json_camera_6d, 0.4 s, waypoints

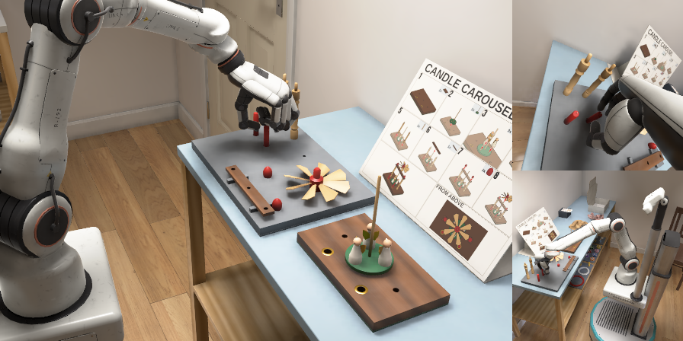R 26 -93 1528, 0 85 52, 100 5 -7, 15, tips 24 40 154, 24 91 156, 9 62 105, -14 57 94, -30 56 84. Base. Camera 1609, 0 -85 -53
{"arm": {"position": [0.026, -0.093, 1.528], "rotation": [0.084, -0.523, 0.848, 0.996, 0.047, -0.070], "gripper": 0.015, "thumb": [0.024, 0.040, 0.154], "index": [0.024, 0.091, 0.156], "middle": [0.009, 0.062, 0.105], "ring": [-0.014, 0.057, 0.094], "little": [-0.030, 0.056, 0.084]}, "base": [0.000, 0.000, 0.000]}

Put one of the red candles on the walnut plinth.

{"arm": {"position": [0.026, -0.089, 1.531], "rotation": [0.084, -0.523, 0.848, 0.996, 0.046, -0.070], "gripper": 0.013, "thumb": [0.024, 0.043, 0.154], "index": [0.025, 0.091, 0.157], "middle": [0.009, 0.062, 0.106], "ring": [-0.014, 0.057, 0.094], "little": [-0.030, 0.056, 0.085]}, "base": [0.000, 0.000, 0.000]}
